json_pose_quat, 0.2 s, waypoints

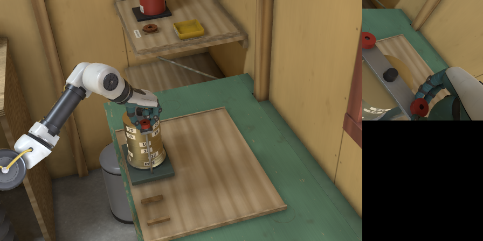R 506 -414 1028, 0 0 -100, 99 -13 0, 22, tips 15 29 124, 24 66 125, 6 66 125, -10 40 61, -21 40 55. Base. Camera -99 -1299 1820, 52 61 -60, 73 -68 -7
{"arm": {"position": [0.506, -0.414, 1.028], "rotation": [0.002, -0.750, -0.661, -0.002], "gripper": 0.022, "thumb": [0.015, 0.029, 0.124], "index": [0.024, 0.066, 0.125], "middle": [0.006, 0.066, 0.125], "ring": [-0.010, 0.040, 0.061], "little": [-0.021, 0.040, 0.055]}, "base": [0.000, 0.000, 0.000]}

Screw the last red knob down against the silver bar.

{"arm": {"position": [0.507, -0.415, 1.029], "rotation": [0.000, -0.959, -0.285, 0.000], "gripper": 0.007, "thumb": [0.018, 0.049, 0.118], "index": [0.022, 0.056, 0.123], "middle": [0.006, 0.058, 0.122], "ring": [-0.009, 0.041, 0.057], "little": [-0.021, 0.041, 0.053]}}
